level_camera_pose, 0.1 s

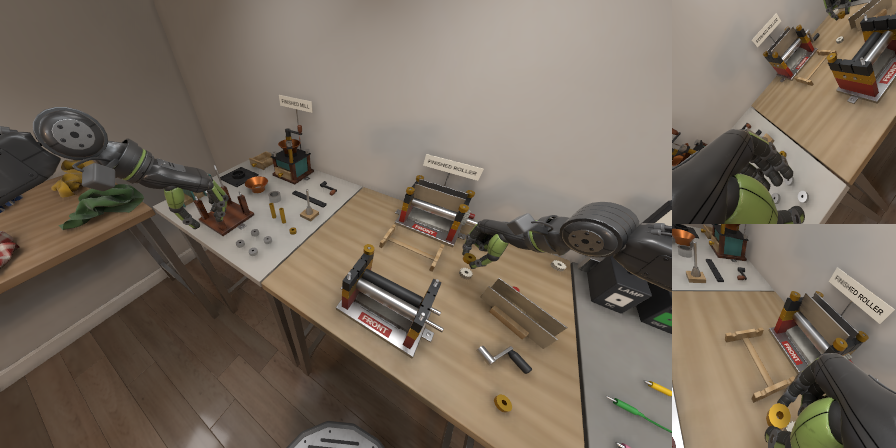R 314 421 348, -25 97 -2, -8 0 100, 10, tips 16 28 124, 15 63 125, 6 44 67, -10 41 60, -22 40 54. L -272 319 368, 0 100 -1, -81 0 -58, 30, tips 15 -24 125, 21 -69 126, 4 -69 126, -13 -69 122, -27 -71 109. Base. Camera 551, 0 67 74, 100 0 0
R578605337475597498492500600010t500500500i500500500m500500500r500500500l500500500 L432580342500600499419500442030t500500500i500500500m500500500r500500500l500500500 B500500500

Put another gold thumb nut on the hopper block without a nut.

R574602334475597494477500597000t501506499i501495499r500500501l501500501 Li500499500r500501500
